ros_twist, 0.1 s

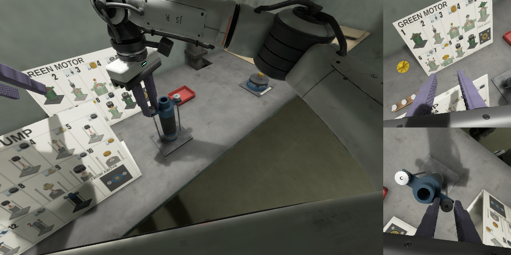R 478 66 214, -1 0 -100, -82 57 1, 30. L 455 314 333, 57 9 -82, 15 -99 0, 43. Base. Camera 144 -12 527, 60 -10 -79, -16 -99 0

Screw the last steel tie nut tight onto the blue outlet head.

right_twist: {linear: {x: 0.000, y: 0.000, z: 0.000}, angular: {x: 0.00, y: 0.00, z: 0.00}}
right_gripper: {position: 0.000}
left_twist: {linear: {x: 0.000, y: 0.000, z: 0.000}, angular: {x: 0.00, y: 0.00, z: 0.00}}
left_gripper: {position: 0.043}
cmd_vel: {linear: {x: 0.000, y: 0.000}, angular: {z: 0.00}}
